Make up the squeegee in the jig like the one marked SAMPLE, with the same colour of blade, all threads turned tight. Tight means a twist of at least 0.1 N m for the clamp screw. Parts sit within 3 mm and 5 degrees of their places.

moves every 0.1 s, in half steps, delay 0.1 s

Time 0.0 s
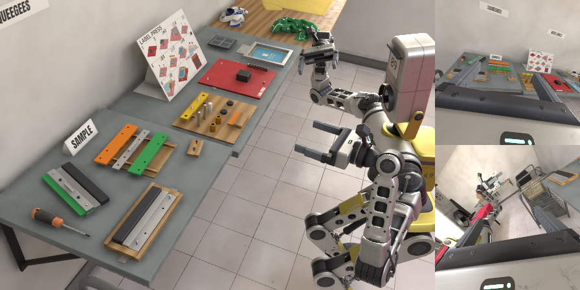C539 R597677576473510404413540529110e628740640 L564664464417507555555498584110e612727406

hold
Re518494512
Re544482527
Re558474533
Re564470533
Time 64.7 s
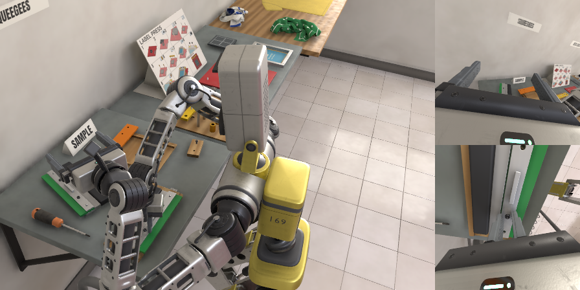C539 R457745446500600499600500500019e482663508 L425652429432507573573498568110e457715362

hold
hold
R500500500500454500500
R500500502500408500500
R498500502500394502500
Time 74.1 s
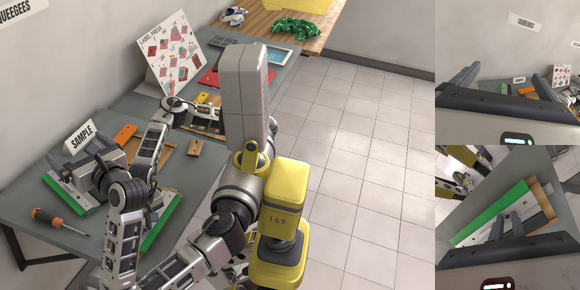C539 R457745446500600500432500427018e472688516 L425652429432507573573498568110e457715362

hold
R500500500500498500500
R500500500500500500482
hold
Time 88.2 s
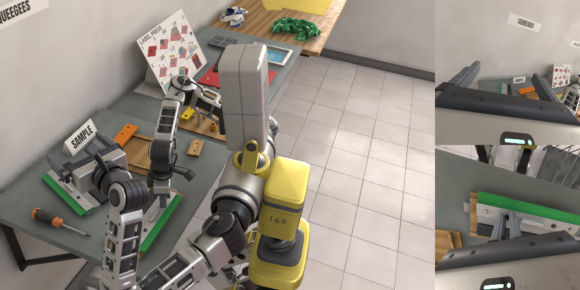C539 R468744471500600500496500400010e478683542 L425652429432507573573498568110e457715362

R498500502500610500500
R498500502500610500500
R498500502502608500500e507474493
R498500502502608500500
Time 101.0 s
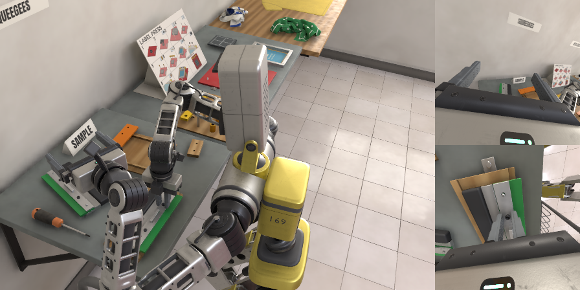C539 R468745471500600500594500466018e477689543 L425652429432507573573498568110e457715362

R500500500500500500482
hold
hold
hold
R500500500500508500500
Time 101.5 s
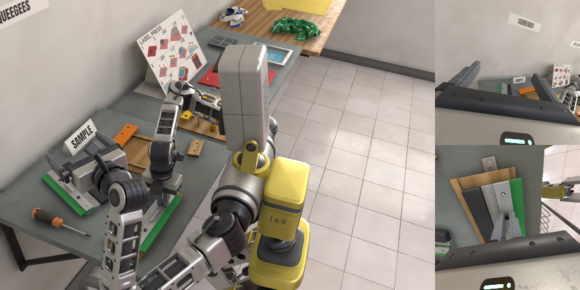C539 R468745471500600500594500466010e477689543 L425652429432507573573498568110e457715362

R500500500500546500500
R500500500500588500500
R500500500500604500500
R500500500500608500500
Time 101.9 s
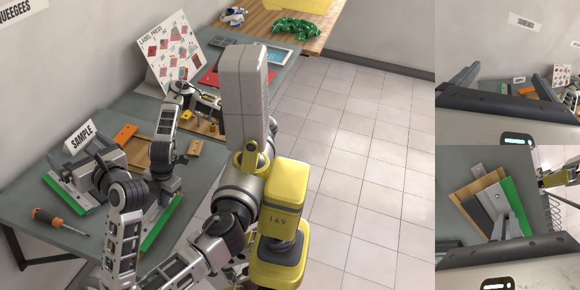C539 R468745471500600500576500436010e477688543 L425652429432507573573498568110e457715362

R500500500500608500500e504480498
R500500500500608500500
R500500500500608500500
R500500500500608500500e505478495
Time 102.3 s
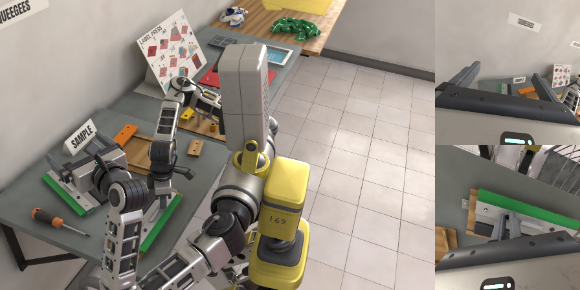C539 R468745471500600500504500400010e478684543 L425652429432507573573498568110e457715362

R500500500500608500500
R500500500500608500500
R500500500500608500500e507474495
R500500500500608500500
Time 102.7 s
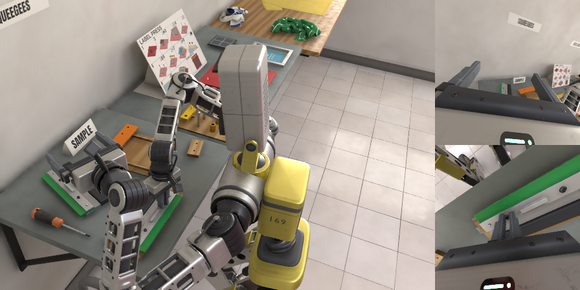C539 R468745471500600500429500430010e479679542 L425652429432507573573498568110e457715362

R500500500500608500500
R500500500500610500500
R500500500500610500500e509472493
R500500500500608500500
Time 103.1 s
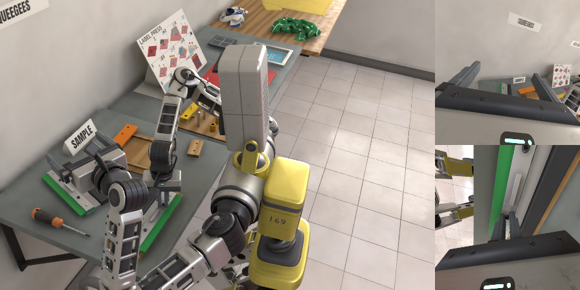C539 R468745471500600500400500506010e481674540 L425652429432507573573498568110e457715362

R500500500500608500500
R500500500500608500500e513468490
R500500500500608500500
R500500500500608500500
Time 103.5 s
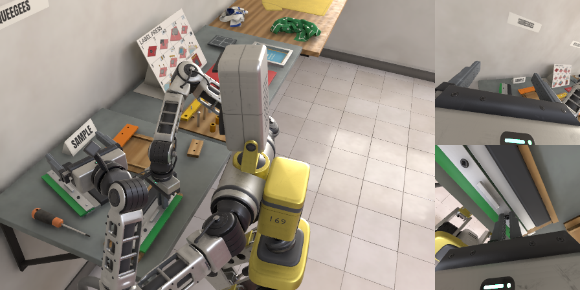C539 R468745471500600500437500578010e483668538 L425652429432507573573498568110e457715362

R500500500500608500500
R500500500500608500500e520464481
R500500500500608500500
R500500500500608500500
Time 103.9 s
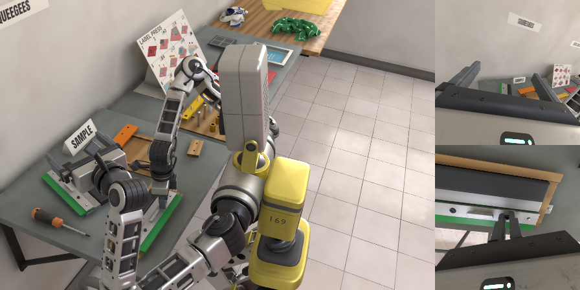C539 R468745471500600500515500599010e487661534 L425652429432507573573498568110e457715362

R500500500500608500500
R500500500500608500500
R500500500500608500500
R500500500500602500510
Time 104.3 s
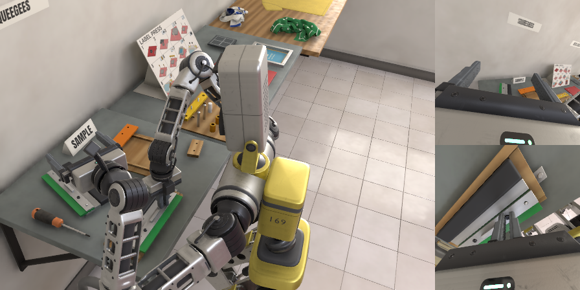C539 R468745471500600500583500556010e491653529 L425652429432507573573498568110e457715362

R500500500500562500509
R500500500500520500500
hold
R500500500500500500500
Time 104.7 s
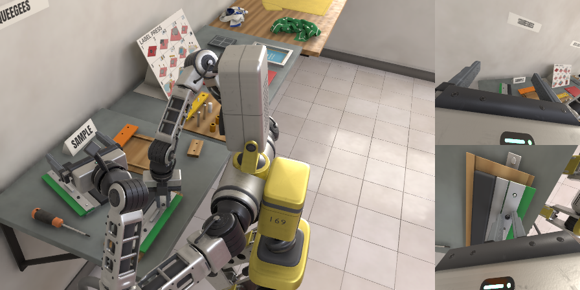C539 R468745471500600500600500510019e494649524 L425652429432507573573498568110e457715362

hold
hold
R500500500500452500500
R500500500500406500500
R500500502500394500500
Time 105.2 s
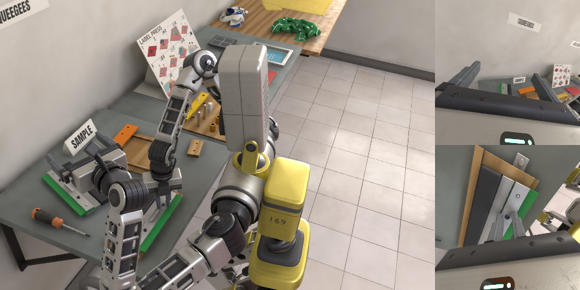C539 R468745471500600500594500534019e493650526 L425652429432507573573498568110e457715362

R500500500500394500500
R500500500500392500500
R500500500500392500500
R500500500500392500500
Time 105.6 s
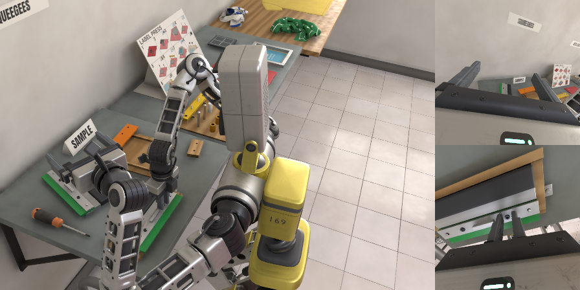C539 R468745471500600500538500592019e488658533 L425652429432507573573498568110e457715362

R500500500500392502500e486528516
R500500500500392502500
R500500500500392500500
R500500500500392498500
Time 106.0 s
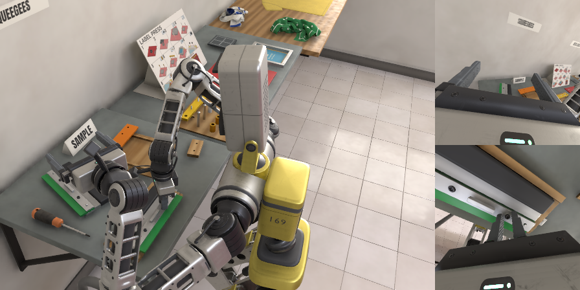C539 R468745471500600500457500590019e484665537 L425652429432507573573498568110e457715362

R500500500500392500500e489526511
R500500500500392500500
R500502500500392500500
R500502500500392500500
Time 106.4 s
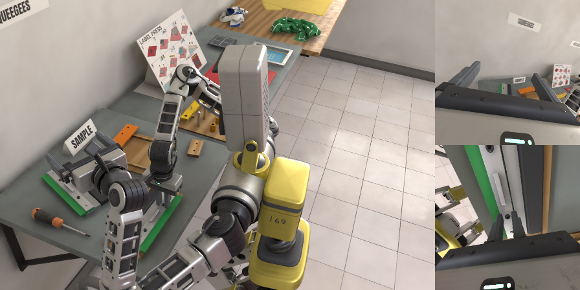C539 R468745471500600500404500529019e482672540 L425652429432507573573498568110e457715362

R500500500500392500500e493522507
R500500500500392500500
R500500500500392500500
R500500500500392500500
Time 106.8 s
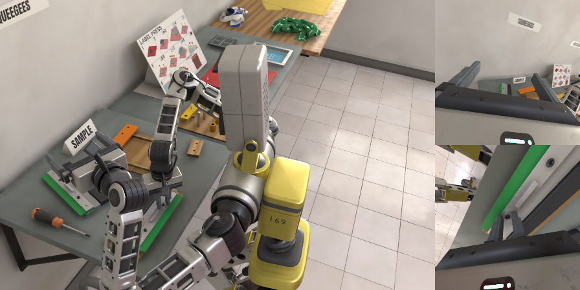C539 R468745471500600500414500449019e480678541 L425652429432507573573498568110e457715362

R500500500500392500500e494520503
R500500500500392500500
R500500500500390500500
R500500500500390500500
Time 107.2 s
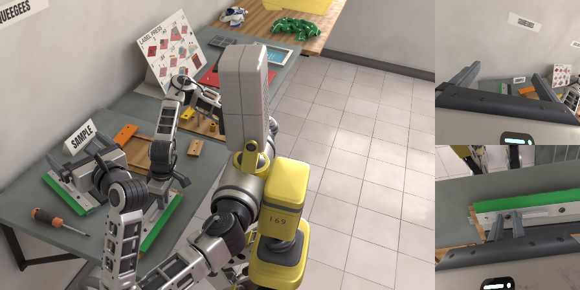C539 R468745471500600500480500402019e478683542 L425652429432507573573498568110e457715362

R500500500500392500500e498510502
R500500500500392500500
R500500500500392500500
R500500500500392500500
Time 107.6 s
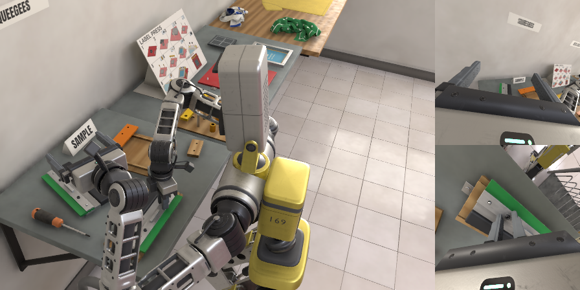C539 R468745471500600500559499420019e478686543 L425652429432507573573498568110e457715362

R500500500500400502500
R500500500500438502500
hold
hold
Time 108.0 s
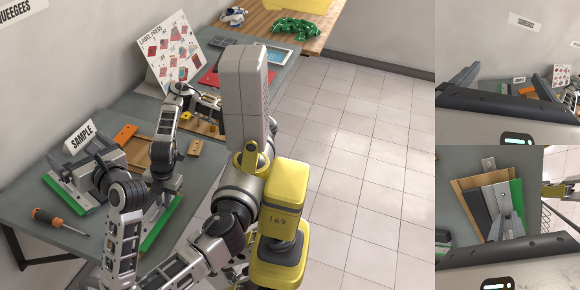C539 R468745471500600500594500466019e477690543 L425652429432507573573498568110e457715362

R500500500500500500481
hold
hold
hold
R500500500500508500500
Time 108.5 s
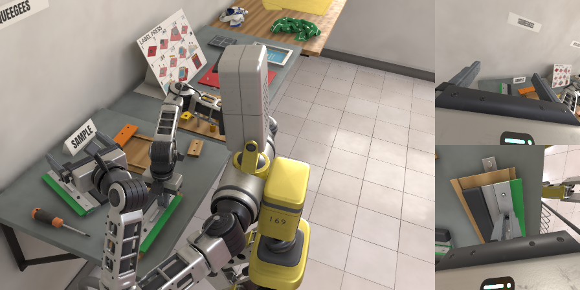C539 R468745471500600500594500466010e477690543 L425652429432507573573498568110e457715362

R500500500500546500500
R500500500500588500500e504480498
R500500500500606500500
R500500500500608500500
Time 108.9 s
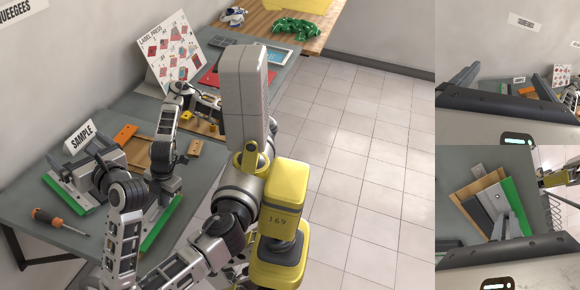C539 R468745471500600500577500436010e477688543 L425652429432507573573498568110e457715362

R500500500500608500500
R500500500500608500500
R498500500500608500500e504480498
R498500500500608500500
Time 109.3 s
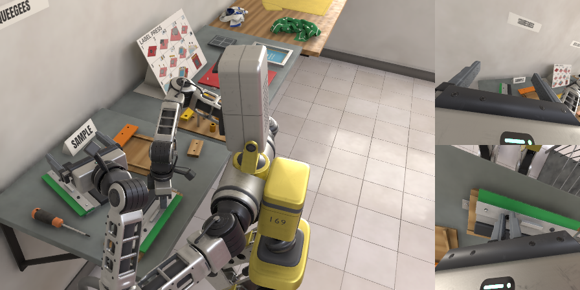C539 R468745471500600500504500400010e478685542 L425652429432507573573498568110e457715362

R500500500500608500500
R500500500498608500500e508476499
R500500500498608500500
R500500502500608500500
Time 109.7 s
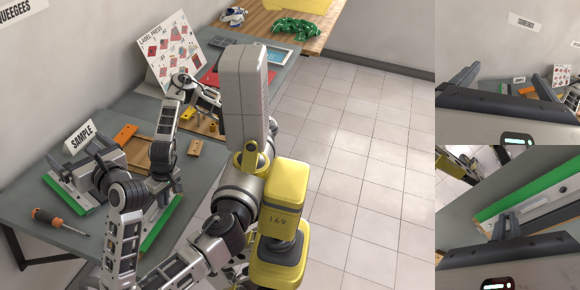C539 R468745471500600500429500430010e479680542 L425652429432507573573498568110e457715362

R500500502500608500500
R500500502500608500500e509472493
R500500502500608500500
R502500502502608500500
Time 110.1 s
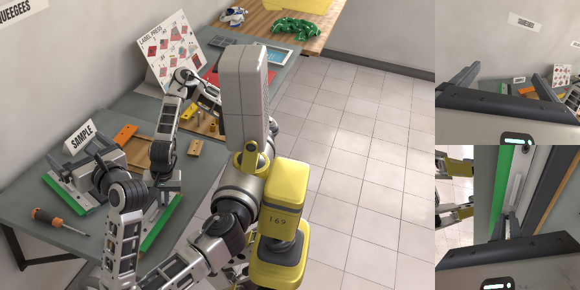C539 R468745471500600499400500505010e481674541 L425652429432507573573498568110e457715362

R502500502502608500500
R502500502500608498500
R502500502500608500500e514466486
R502500502500608500500
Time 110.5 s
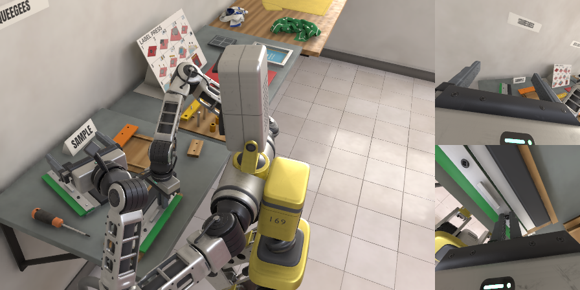C539 R468745471500600500437500577010e483669539 L425652429432507573573498568110e457715362

R502500502500608500500
R502500500500608498500
R502500500500608498500
R502500500500608498500e521462473
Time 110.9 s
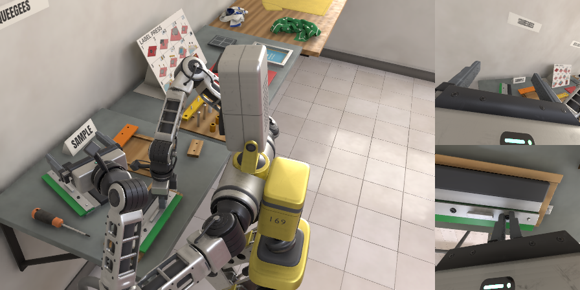C539 R468745471500600500515500599010e486662535 L425652429432507573573498568110e457715362

R502500500500608500500
R502500500500608500500
R502500500500608500500
R502500500500602500510
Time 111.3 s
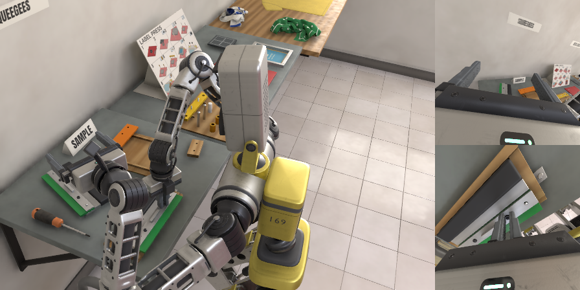C539 R468745471500600500583500556010e491654529 L425652429432507573573498568110e457715362

R500500500500562500508
R500500500500520500500
hold
R498500500500500500500
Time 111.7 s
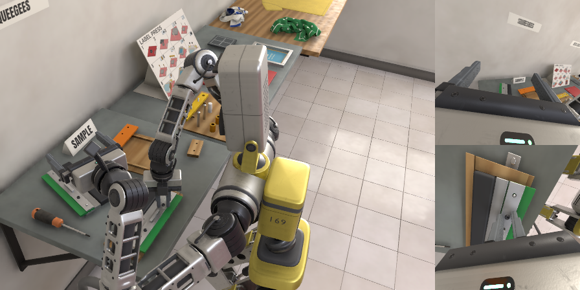C539 R468745471500600500600500510018e494649525 L425652429432507573573498568110e457715362

hold
R500500500
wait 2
R500500500500454500500
R500500500500406500500
